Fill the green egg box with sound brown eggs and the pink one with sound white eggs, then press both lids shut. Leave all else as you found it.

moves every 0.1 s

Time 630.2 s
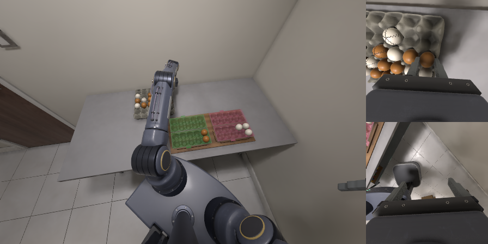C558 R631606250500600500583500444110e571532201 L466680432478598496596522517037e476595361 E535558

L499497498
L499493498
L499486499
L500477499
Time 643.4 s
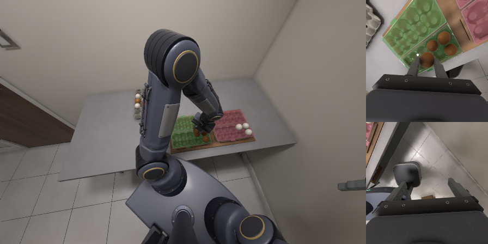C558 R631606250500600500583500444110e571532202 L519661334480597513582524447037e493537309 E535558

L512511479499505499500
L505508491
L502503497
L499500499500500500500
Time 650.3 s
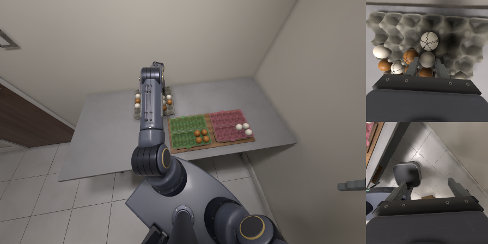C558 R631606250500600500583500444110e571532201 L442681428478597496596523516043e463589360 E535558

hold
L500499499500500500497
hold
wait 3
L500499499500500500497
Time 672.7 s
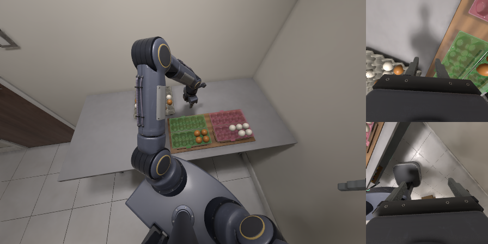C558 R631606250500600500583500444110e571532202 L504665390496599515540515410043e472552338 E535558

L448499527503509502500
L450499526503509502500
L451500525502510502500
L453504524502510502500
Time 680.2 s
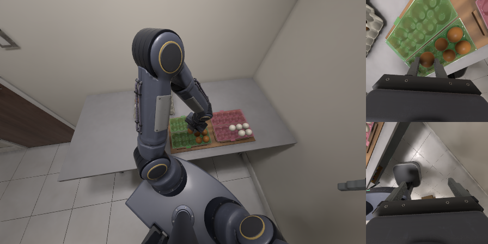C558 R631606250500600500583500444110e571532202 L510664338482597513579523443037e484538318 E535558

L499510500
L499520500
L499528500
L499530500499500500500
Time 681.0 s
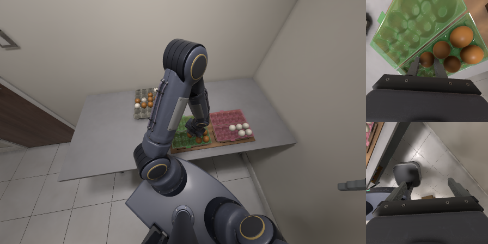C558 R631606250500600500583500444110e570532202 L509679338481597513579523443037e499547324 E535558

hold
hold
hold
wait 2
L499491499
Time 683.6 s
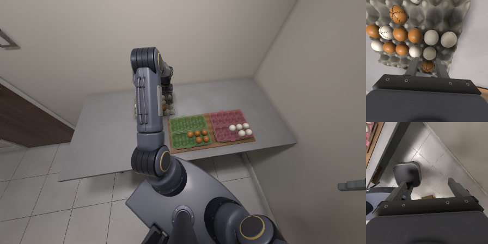C558 R631606250500600500583500444110e571532201 L458671405478598496596522517043e466563347 E535558

L498503501
hold
hold
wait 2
L501499499
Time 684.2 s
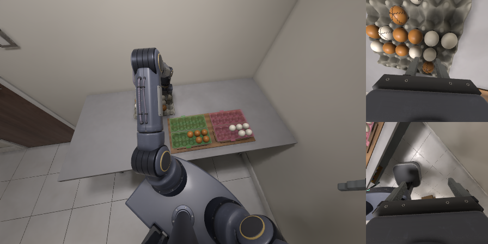C558 R631606250500600500583500444110e571532201 L458672405478598496596522517043e466564348 E535558

hold
hold
hold
L499507500500500501500
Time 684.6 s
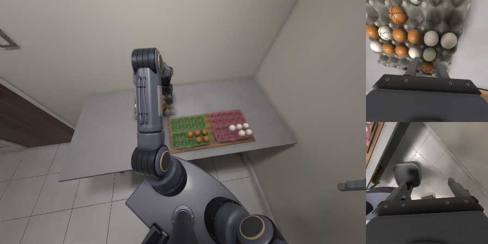C558 R631606250500600500583500444110e571532201 L458672405478598496596522517043e466564348 E535558

L499515501
L499519501
L499517500
L499512499
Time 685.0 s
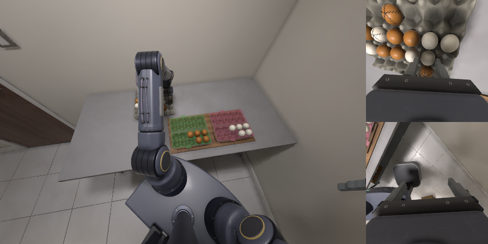C558 R631606250500600500583500444110e571532201 L458679406477597496596523517043e468568351 E535558

L499507499
hold
hold
L500499499500500500497
hold
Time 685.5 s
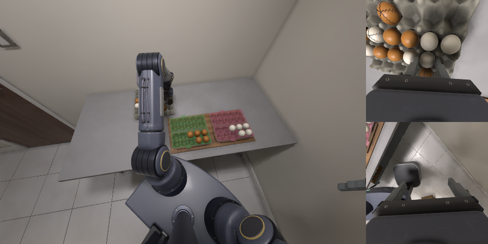C558 R631606250500600500583500444110e571532201 L458680406478597496596523517043e468569351 E535558

hold
hold
L500499499500500500497
hold
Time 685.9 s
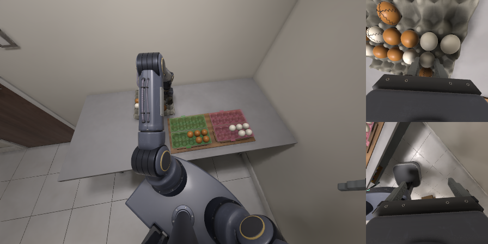C558 R631606250500600500583500444110e571532201 L458680406477597496596523517038e468569351 E535558

L499499499500500500497
hold
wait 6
L499497499
L499494499
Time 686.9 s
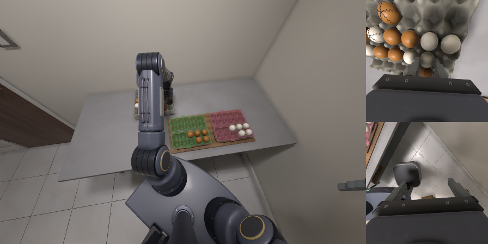C558 R631606250500600500583500444110e571532201 L458680406478597496596523517037e467569351 E535558

L499487499
L500478499e495488492
L502464499501501500500
L506454496500503500500
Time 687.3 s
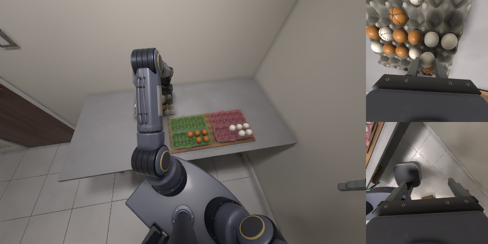C558 R631606250500600500583500444110e571532201 L458669406478597497596523516038e466564348 E535558

L518455489500506500500
L531468481500508500500
L542483476500509500500
L546493474500510500500
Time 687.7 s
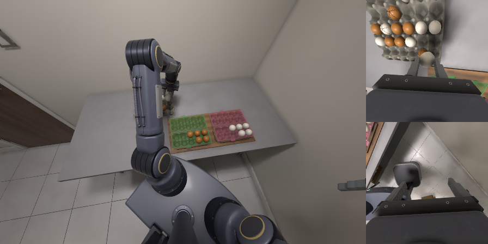C558 R631606250500600500583500444110e571532202 L472658399477597499597523505037e469553339 E535558

L548499473500510500500
L550500471500509500500
L550500471499508500500
L548500472499508500500
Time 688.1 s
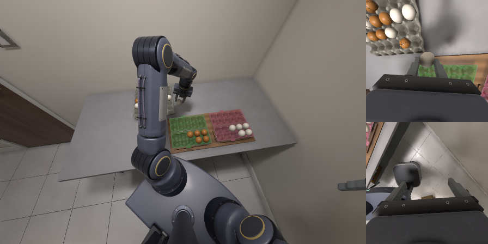C558 R631606250500600500583500444110e571532202 L493658387477597502597523492037e476549335 E535558

L549501472500508500500
L549501472500508500500
L550500471500509499500
L549500471500509499500
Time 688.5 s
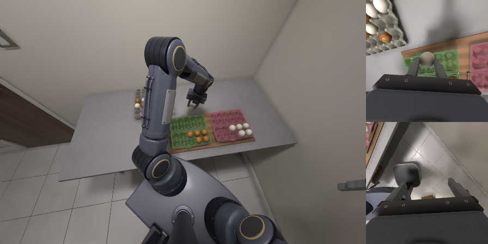C558 R631606250500600500583500444110e571532201 L513658376478597505595523480037e485548332 E535558

L549500471500508500500e523503495
L549500472500508500500
L548500473500508500500
L550501471500508499500
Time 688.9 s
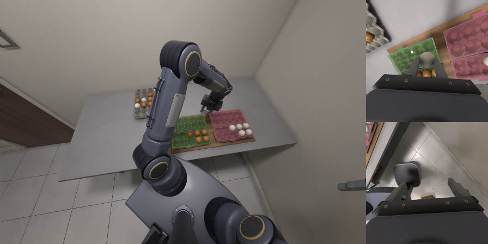C558 R631606250500600500583500444110e570532201 L534659365478597508592523469037e496550329 E535558

L550501471500508499500
L548500472500508500500
L549500472500509500500
L548500472499509500500
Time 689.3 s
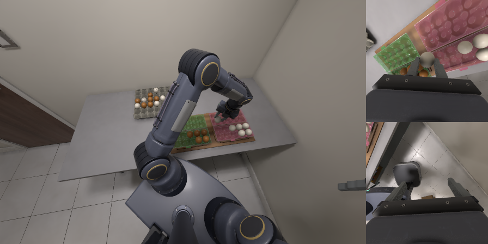C558 R631606250500600500583500444110e570532202 L555659354479597510588523458037e508553325 E535558

L549500471499509499500
L548501473500508499500
L546503474501509499500
L542505476500509500500
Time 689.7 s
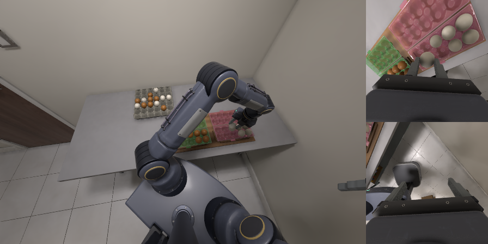C558 R630606250500600500583500444110e570532202 L575660343481597513582523447037e521559320 E535558

L530508482500507500500
L517510490500504499500
L507507496
L501502499
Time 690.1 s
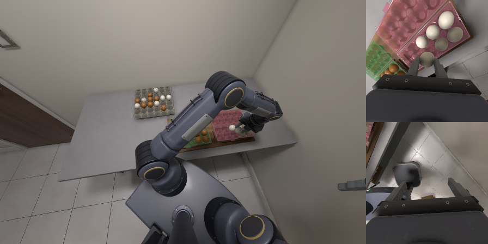C558 R630606250500600500583500444110e570532202 L582664339482597513579522443037e527565318 E535558

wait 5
L498499500
hold
hold
hold
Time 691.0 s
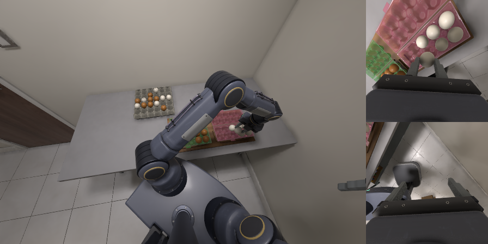C558 R630606250500600500583500444110e570532202 L582664339482598513579522443037e527565318 E535558

L499507500500500501500
L499515500
L499525500
L499529501
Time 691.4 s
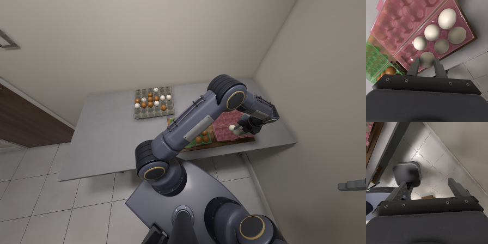C558 R630606250500600500583500444110e570532202 L582671340481597513579523443037e530568318 E535558

L499527500
L499521500500500500506
L499510500
hold
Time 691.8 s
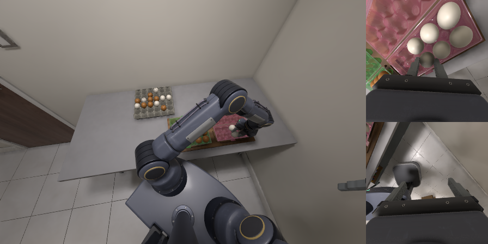C558 R630606250500600500583500444110e570532202 L582679340481597513579523443038e533573319 E535558

L499499500
hold
hold
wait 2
L499490500
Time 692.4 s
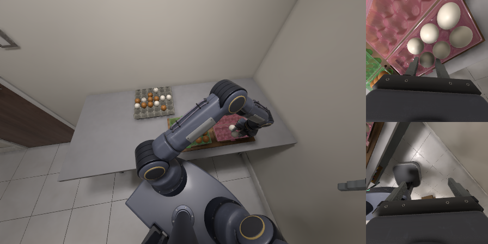C558 R630606250500600500583500444110e570532202 L582679340481597513579523443043e533573319 E535558

L497480501
L487469505500498499500e482479505
L473467511500495500500
L461475518500492500500
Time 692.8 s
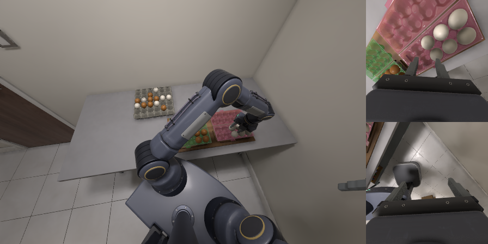C558 R630606250500600500583500444110e570532202 L575667343481597513581523447043e526565320 E535558

L454488522500490500500
L449497525500489500500
L448499525500491500500
L447499525500492500500
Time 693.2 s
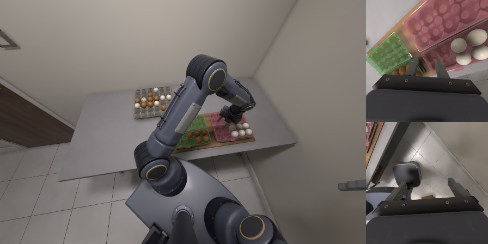C558 R631606250500600500583500444110e570532202 L555665353480597510588523458043e513557325 E535558

L447499525500492500500
L445499525500491500500
L446499525500492500500
L447500526500492500500
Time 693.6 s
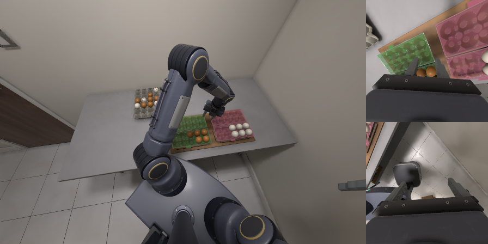C558 R631606250500600500583500444110e570532202 L533665363479598507592522469043e501552329 E535558

L447500525500492501500
L447499525500492501500
L448499525500492500500
L447499525500492500500
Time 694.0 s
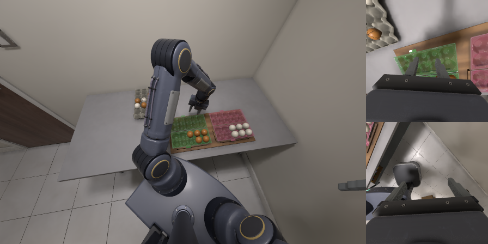C558 R631606250500600500583500444110e571532202 L511665373478597504595522480043e489550332 E535558

L448500524500492500500e472500510
L448499525501492500500
L449499525501492500500
L448499525500492500500
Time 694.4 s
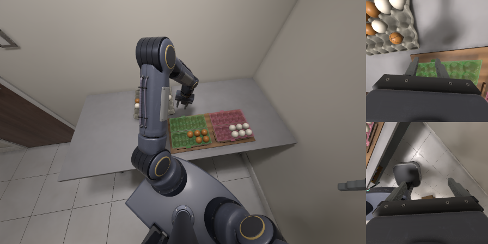C558 R631606250500600500583500444110e571532202 L490665383478597502597522491043e478550336 E535558

L446500525500492500500
L448500525500492500500
L448499525501492500500
L448499525501492500500
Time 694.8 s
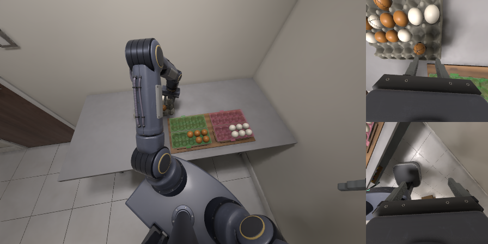C558 R631606250500600500583500444110e571532201 L468665394478598500598522503043e469553339 E535558

L448500524500492500500
L451504523500491500500
L455508521500491500500
L468513515501493500500
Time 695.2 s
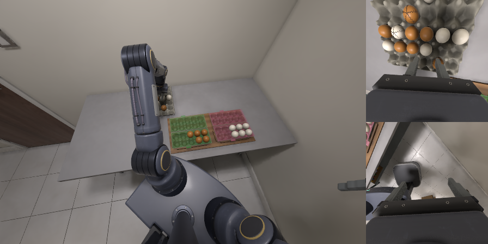C558 R631606250500600500583500444110e571532201 L449668403478598496597522515043e461559344 E535558

L482515508501496500500
L493510502
L498503500
hold
hold
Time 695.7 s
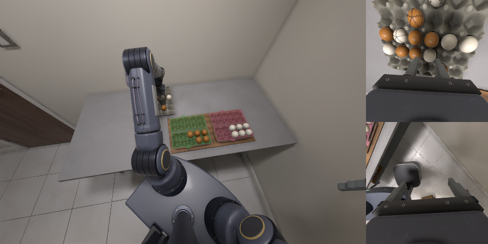C558 R631606250500600500583500444110e571532201 L446672404478598497596522517043e460563347 E535558

hold
hold
L501499499
L502499499
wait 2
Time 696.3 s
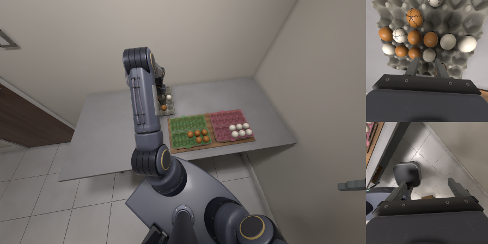C558 R631606250500600500583500444110e571532201 L447671404478598497596522517043e460563347 E535558

hold
L499507498
L498514498499500501500
L498519498
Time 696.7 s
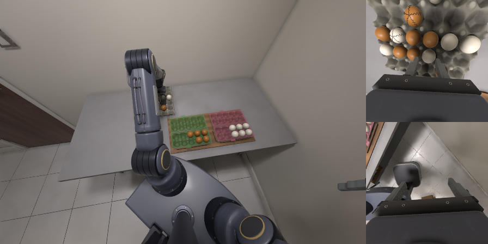C558 R631606250500600500583500444110e571532201 L446675404478597496596523516043e461564348 E535558

L499517499
L499512499
L499507499
hold
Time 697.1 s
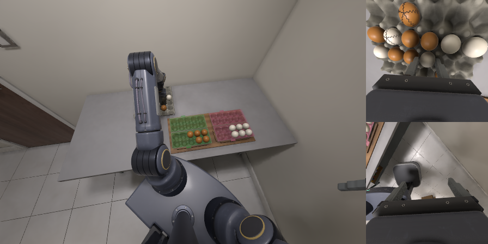C558 R631606250500600500583500444110e571532201 L446680404477597496596523516043e461568350 E535558

L500500499
hold
L500499499500500500497
hold
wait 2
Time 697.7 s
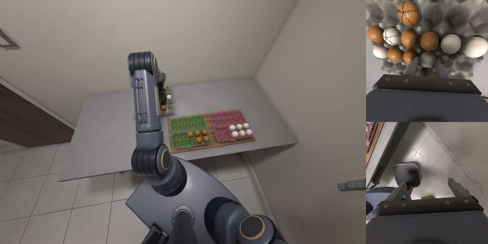C558 R631606250500600500583500444110e571532201 L446680404477597496596523516040e461568350 E535558

L500499499500500500497
hold
L499499499500500500497
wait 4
L499497499
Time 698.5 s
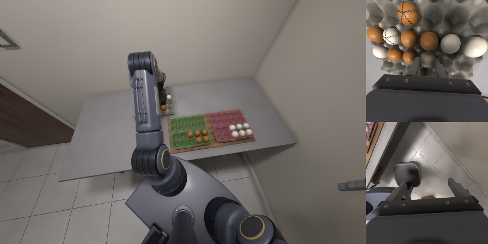C558 R631606250500600500583500444110e571532201 L446680404478597496596523516038e461568350 E535558

L499493499
L500486499
L501477499
L503462499500501500500
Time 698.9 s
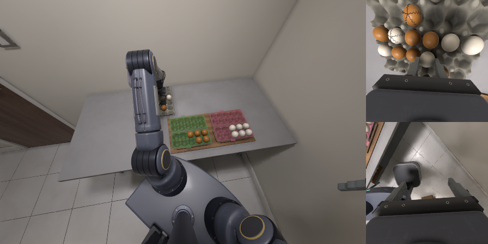C558 R631606250500600500583500444110e571532201 L446675403478597496596523516038e461565348 E535558

L508452496500503500500
L521457490500507500500
L534471483500509500500
L546485478500510500500e510481483
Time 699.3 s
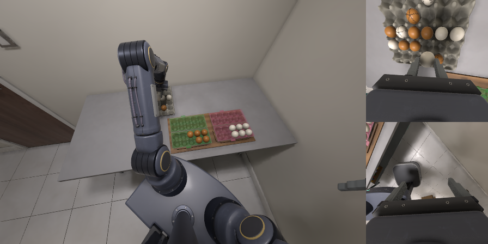C558 R631606250500600500583500444110e571532201 L454659400477597498597523509038e462554340 E535558

L551494475500511500500
L552499475500510500500
L553500474500509500500
L554501474500509500500
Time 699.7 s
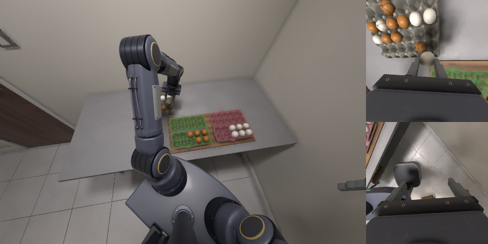C558 R631606250500600500583500444110e571532201 L476658391477597501597523495038e469549335 E535558

L553501475500509500500
L553501475500509499500
L553500474500509499500
L552500474499509500500
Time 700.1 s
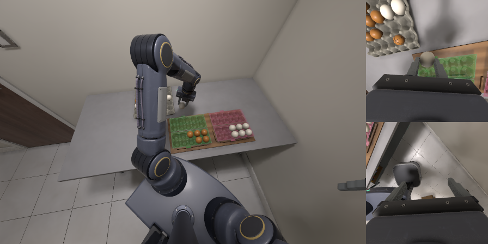C558 R631606250500600500583500444110e571532201 L498658381478597505596523482038e477547332 E535558

L553500474499509500500
L552501475500509500500
L553500475500509499500
L551500475500508499500
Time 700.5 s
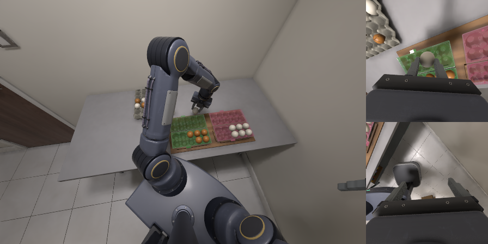C558 R631606250500600500583500444110e570532202 L520659371478597507592523469038e489548330 E535558

L552500475500509500500
L553501474500509500500e530510496
L554501474500509499500
L552501475500509499500
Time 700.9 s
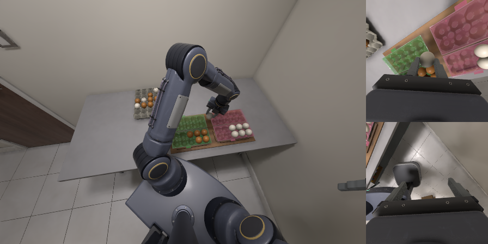C558 R631606250500600500583500444110e570532202 L542659361480597510588523458038e501551328 E535558

L551500475500509500500
L550502476500510500500
L544505479500510499500
L533509484500508499500
